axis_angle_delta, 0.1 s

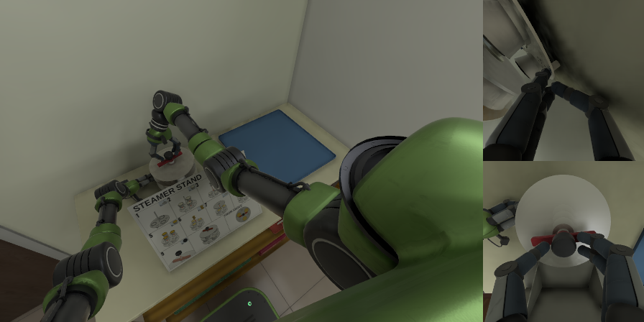R 733 -90 177, 0 -1 -100, 13 -99 1, 42, tips 0 -30 145, 12 29 146, -12 29 146. L 782 21 22, 41 -77 -49, 31 62 -72, 0, tips 0 -9 135, 12 -28 158, -12 -12 156. Base. Head -33 51. Camera 98 -41 838, 52 -34 -78, -54 -84 0

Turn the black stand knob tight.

right position: 0.1 0.1 0.1; rotation: 0.04 0.01 1.00 19.6; gripper: 4.2; thumb: 0.0 0.1 0.0; index: 0.0 0.0 0.0; middle: 0.0 -0.1 0.0
left position: -0.2 0.0 -0.6; rotation: 0.97 0.23 -0.10 0.9; thumb: 0.0 -0.2 -0.1; index: 0.0 1.8 -0.2; middle: 0.0 0.2 0.0
base: 0.0 0.0 0.0
head: -0.2 0.0
